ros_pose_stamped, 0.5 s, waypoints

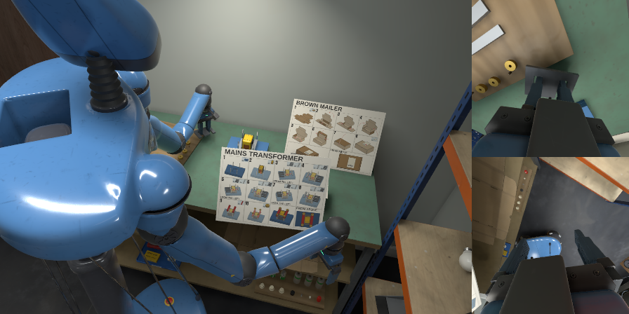R 590 -241 892, 0 0 -100, 0 -100 0, 94. L 441 621 926, -1 1 -100, 98 19 0, 32. Base. Camera 34 -693 1936, 31 69 -65, 92 -38 4
right_pose: {position: {x: 0.5901, y: -0.2414, z: 0.8916}, orientation: {x: 1.000, y: 0.000, z: 0.000, w: 0.001}}
right_gripper: {position: 0.0940}
left_pose: {position: {x: 0.4405, y: 0.6212, z: 0.9259}, orientation: {x: -0.636, y: -0.772, z: -0.001, w: 0.004}}
left_gripper: {position: 0.0316}
base: {forward: 0.0000, left: 0.0000, turn_left: 0.000}

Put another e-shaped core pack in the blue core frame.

right_pose: {position: {x: 0.5901, y: -0.2418, z: 0.8914}, orientation: {x: 1.000, y: 0.000, z: 0.000, w: 0.000}}
left_pose: {position: {x: 0.5261, y: 0.5270, z: 0.9282}, orientation: {x: -0.358, y: -0.934, z: -0.001, w: 0.001}}
left_gripper: {position: 0.0002}
